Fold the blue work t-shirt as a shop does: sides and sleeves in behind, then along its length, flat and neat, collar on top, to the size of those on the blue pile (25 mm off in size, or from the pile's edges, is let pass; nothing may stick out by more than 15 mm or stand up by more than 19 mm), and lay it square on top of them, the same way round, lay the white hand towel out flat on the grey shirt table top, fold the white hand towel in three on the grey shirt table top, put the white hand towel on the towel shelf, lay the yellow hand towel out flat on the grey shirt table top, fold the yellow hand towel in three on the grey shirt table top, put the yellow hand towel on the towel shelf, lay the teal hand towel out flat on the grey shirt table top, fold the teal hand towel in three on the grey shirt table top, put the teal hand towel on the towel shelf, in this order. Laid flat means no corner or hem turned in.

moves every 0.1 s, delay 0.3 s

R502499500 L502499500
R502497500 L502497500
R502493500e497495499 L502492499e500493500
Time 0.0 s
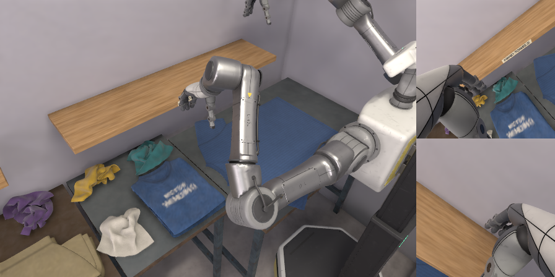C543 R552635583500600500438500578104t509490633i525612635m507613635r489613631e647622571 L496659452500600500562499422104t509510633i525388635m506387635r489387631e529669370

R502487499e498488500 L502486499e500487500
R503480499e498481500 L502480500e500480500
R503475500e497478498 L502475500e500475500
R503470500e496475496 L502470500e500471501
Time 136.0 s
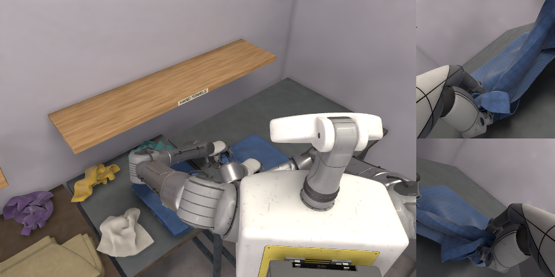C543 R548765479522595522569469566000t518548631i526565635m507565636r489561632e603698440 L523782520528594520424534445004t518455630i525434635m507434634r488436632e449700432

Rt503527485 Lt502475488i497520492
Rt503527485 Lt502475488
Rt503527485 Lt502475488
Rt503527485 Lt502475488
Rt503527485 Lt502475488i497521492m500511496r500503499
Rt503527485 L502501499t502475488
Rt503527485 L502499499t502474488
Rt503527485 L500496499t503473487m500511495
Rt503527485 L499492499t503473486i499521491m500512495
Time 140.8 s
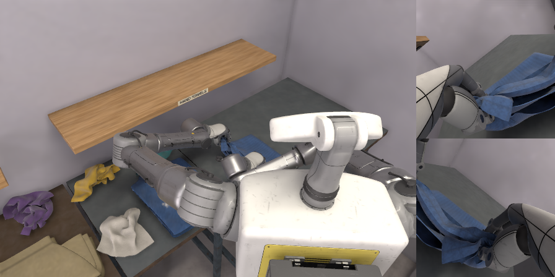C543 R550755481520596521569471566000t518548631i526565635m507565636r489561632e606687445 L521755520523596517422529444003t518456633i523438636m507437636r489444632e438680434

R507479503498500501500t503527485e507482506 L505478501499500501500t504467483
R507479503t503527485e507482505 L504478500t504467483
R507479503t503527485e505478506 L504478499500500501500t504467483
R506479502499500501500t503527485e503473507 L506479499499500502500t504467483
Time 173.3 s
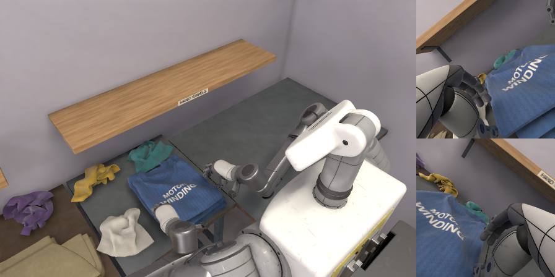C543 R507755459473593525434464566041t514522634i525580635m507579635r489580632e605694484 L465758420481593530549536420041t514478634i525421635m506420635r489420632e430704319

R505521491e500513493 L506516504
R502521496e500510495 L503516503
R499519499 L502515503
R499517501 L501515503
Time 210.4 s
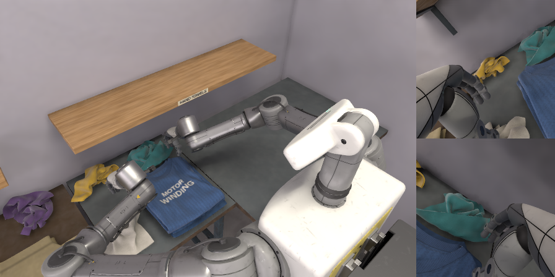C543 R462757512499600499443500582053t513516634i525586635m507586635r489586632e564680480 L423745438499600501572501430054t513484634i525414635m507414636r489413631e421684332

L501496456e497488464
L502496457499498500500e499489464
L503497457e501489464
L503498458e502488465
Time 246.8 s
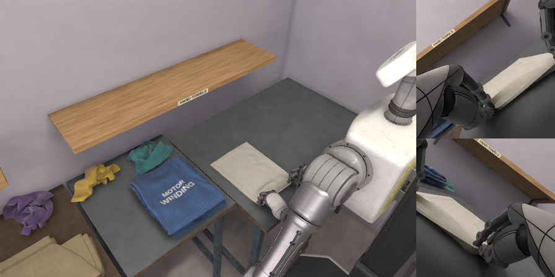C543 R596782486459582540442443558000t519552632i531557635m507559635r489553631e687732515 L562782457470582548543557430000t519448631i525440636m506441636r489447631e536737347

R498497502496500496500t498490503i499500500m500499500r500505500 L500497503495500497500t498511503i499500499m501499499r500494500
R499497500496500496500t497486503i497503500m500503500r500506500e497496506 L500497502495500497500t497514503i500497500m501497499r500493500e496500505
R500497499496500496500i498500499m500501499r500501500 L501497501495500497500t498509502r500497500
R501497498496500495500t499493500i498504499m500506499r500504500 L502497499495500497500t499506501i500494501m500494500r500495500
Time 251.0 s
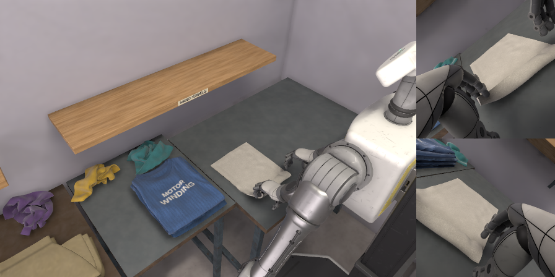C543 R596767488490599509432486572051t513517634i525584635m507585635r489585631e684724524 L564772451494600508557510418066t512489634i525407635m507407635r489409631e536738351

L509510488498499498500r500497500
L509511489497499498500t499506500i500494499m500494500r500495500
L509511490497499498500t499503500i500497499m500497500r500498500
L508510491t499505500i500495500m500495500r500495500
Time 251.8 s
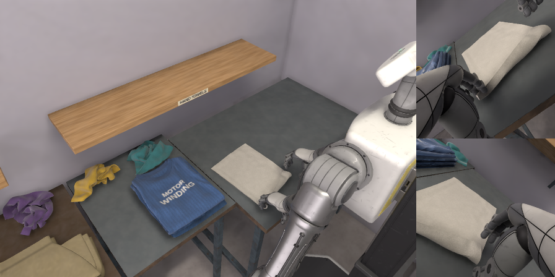C543 R596767488490599509432486572051t513517634i525584635m507585635r489585631e684724524 L570781442498600502559503419088t511499634i525395635m506395635r489399632e541738344

Lt499507499i500492497m501491499r500492500
hold
hold
Lm501500500
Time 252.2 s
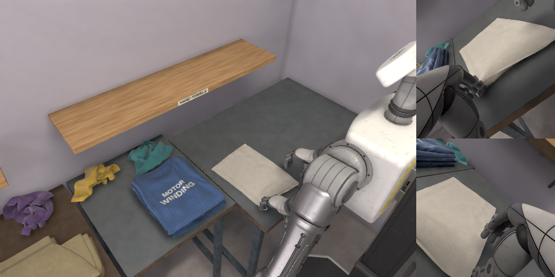C543 R596767488490599509432486572051t513517634i525584635m507585635r489585631e684724524 L571782441499600501560501420104t509508633i524388635m507384635r489388632e542738344

Lm500502500
Li500501500m500506501
Li498500500m499521500r500507501
Li495499499m498545489r499536496
Li493497498m499559463r500565470
Li494497499m501545450r500555448
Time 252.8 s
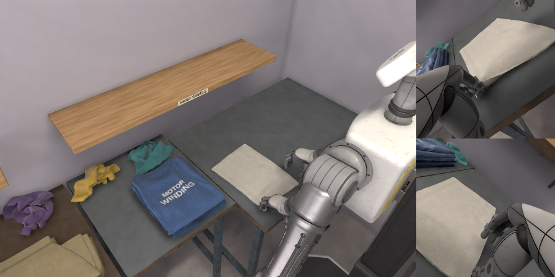C543 R596767488490599509432486572051t513517634i525584635m507585635r489585631e684724524 L571782441499600501560501420103t509510633i524391636m506390635r489389632e542738344

Lm501520463r503526449
Lm501504484r501505476
Lm501501495r501501493
Lr500500496
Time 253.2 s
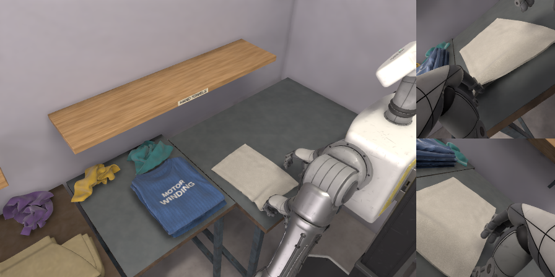C543 R596767488490599509432486572051t513517634i525584635m507585635r489585631e684724524 L571782441499600501560501420073t509510633i517389635m506452586r489457582e542738344

hold
hold
hold
hold
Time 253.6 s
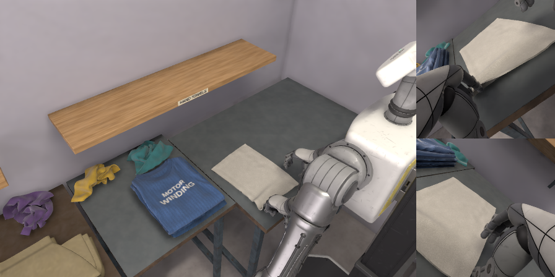C543 R596767488490599509432486572051t513517634i525584635m507585635r489585631e684724524 L571782441499600501560501420073t509510633i516388634m507453581r489457572e542738344

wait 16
L501500498501500501500t501496501i500505502
L503501496i500506501
L505501495503500502500t501493501i500508501
L506501495504500503500t501493500i500505500e501498494
L506500494504500503500t501492500i499505500
L504498495504500503500t501497500i500506500
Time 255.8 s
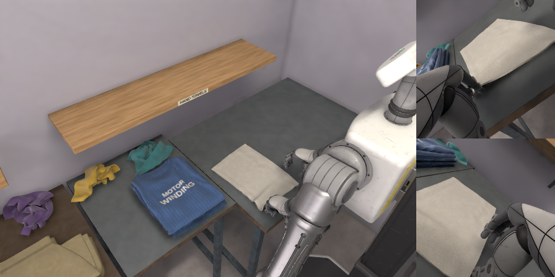C543 R596767488490599509432486572051t513517634i525584635m507585635r489585631e684724524 L572782440498600502560503420066t509506634i517394636m507453581r489457572e543738342

L503495496504500503500t501496500
L502492499504500503500t501496500i500504500
L500492501503501502500i500504500
L498492504502501502500t501496500i500504500
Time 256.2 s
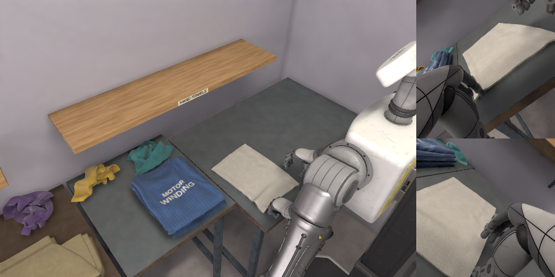C543 R596767488490599509432486572051t513517634i525584635m507585635r489585631e684724524 L573782439494599508559510420055t511498634i516401636m507453581r489457572e544737340

L495490507503501502500t501496500i500504500
L494486509504501502500t501496500i500504500
L492486511503501503500t501496500i500504500
L491488512503501503500t501496500i500505500e491501510
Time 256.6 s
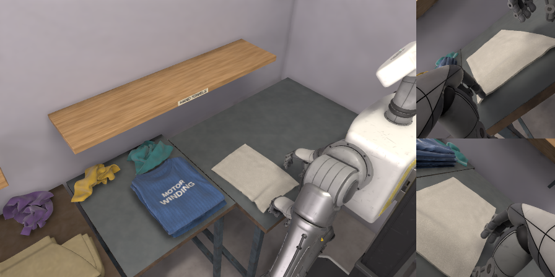C543 R596767488490599509432486572051t513517634i525584635m507585635r489585631e684724524 L573778440491599512558515420047t511493634i516406636m507453581r489457572e543737340

L490491513i500504500e490501512
L490492514502501501500t501497500i500504500e490501511
L490493515e491502512
L489493514502501501500t501497500
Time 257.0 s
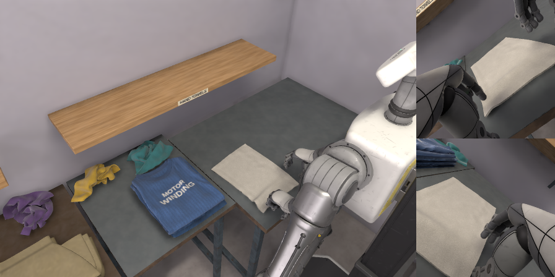C543 R596767488490599509432486572051t513517634i525584635m507585635r489585631e684724524 L569773445488598517556521420039t512488634i516412636m507453581r489457572e540737344

L490495512
L493497508
Li500503500m500500499
Lt500494500i501510499m500500497r500499498
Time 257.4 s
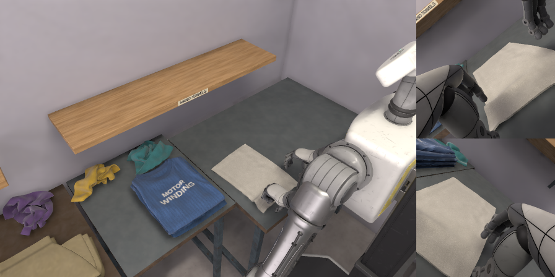C543 R596767488490599509432486572051t513517634i525584635m507585635r489585631e684724524 L564771451487597519555523420035t513485634i516415636m507453581r489457572e537737348

Lt500499500i500499500m500499500r500499500
Lm500500501
Li499495500r500501501
Rt499497500i499504501m499495498r500499500
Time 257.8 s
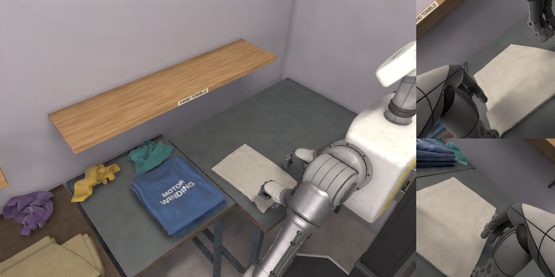C543 R596767488490599509432486572051t513517634i525584635m507585635r489585631e684724524 L563770453487597520555523420028t513481634i517421635m507453579r489456571e536738349

Rt498489501i497513502m499481488r499486496
Rt497480500i495522500m499468469r499464475
Rt497478499i494520498m500471455r500462455
Rt498484498i495513497m501486464r503478453
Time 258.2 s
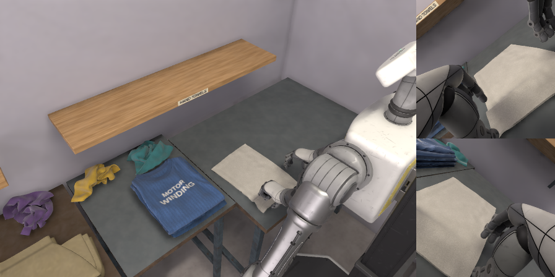C543 R596767488490599509432486572053t513515634i524588636m506581633r489584631e684724524 L563770453487597520555524420032t513483634i516416635m507453580r489457572e536738349

Rm501496481r501495469
Rm501499492r500499489
Rr500501495
hold
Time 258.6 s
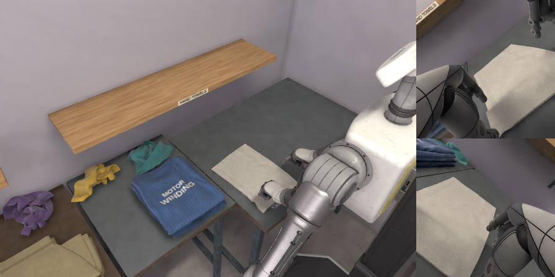C543 R596767488490599509432486572073t509491633i517611635m506548585r489543580e684724524 L563770453487597520555524420032t513483634i516416635m507453580r489457572e536738349

hold
hold
hold
hold
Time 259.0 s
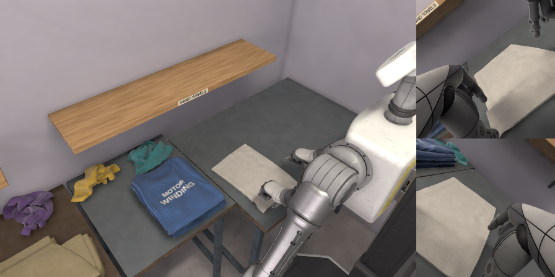C543 R596767488490599509432486572074t509490633i517612634m507547580r489544572e684724524 L563770453487597520555524420032t513483634i516416635m507453580r489457572e536738349

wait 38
Rt500501500i499499500 L500501498499500500500t500499500
Rt500502501i499498501 L500502496498500499500t500498500i500501500
L500504494496500497500t500496500i500503500
R500501499t500503500i500497501 L500506493495499496500t501490499i501510499m500500498r500499498
R501501498 L499509493494499496500t500499500i500502500m499500500r500499500
R501501498t500499500 L499511494494499496500t500496500i500504500r500500499
R502501497t500502500i500497500 L499511494494500496500t500490498i501510498m500500497r500500498e495498502
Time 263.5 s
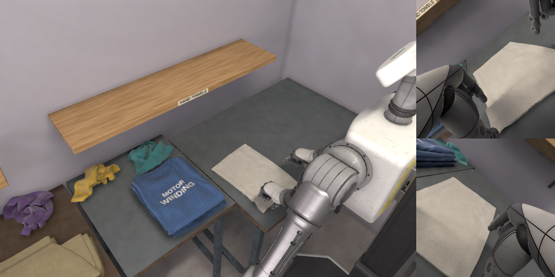C543 R596767488490599509432486572071t509491633i516610635m507547580r489544572e684724524 L563772451489598516556519419028t514480634i516418635m507453580r489457571e536737348

R502502497500501500500i500496500 L500512494494500496500t500499500i500501500m501500500r500500501e495498502
R502503497t500502500i500496500 L500514495495499496500e497499501
R501503497t501504500i500496500 L501515495496499497500
R502502497t501505500i500496500 L502513497497500498500
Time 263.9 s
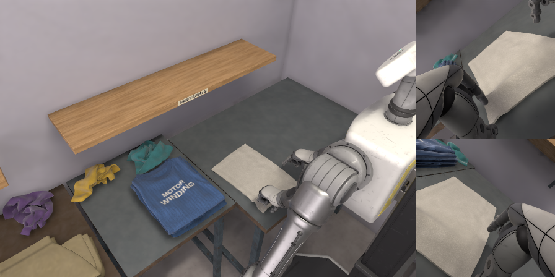C543 R596768487490599509432486572066t509494634i516606636m507547580r489544572e684725523 L563777448495600507557509418014t515471633i517427634m507453578r489456569e535736348

R502502497i500496500 L502509499
R502502497t501504500i500497500 L502504499
R501503496t501505500i500496500 L503502497
R501502496t501505500i500496500 L504502496
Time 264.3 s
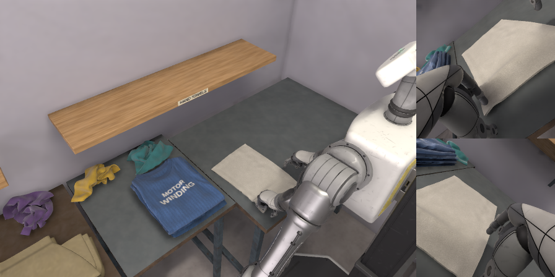C543 R597769486490599509433486573058t510499634i516600636m507547580r489544572e684726522 L563783447499600502558502419022t514476634i516422635m507453580r489456572e535737348

R501502496t501505500i500496500e497501500 L505501495
R501502497t501505500i500496500 L505501494499500499500
R501502497t500505500i500495500 L505500493i501502500
R501502497500501500500t501517499i501483499m500500498r500500497 L504497495500500500500t500495499i501507499m499500499r500500498
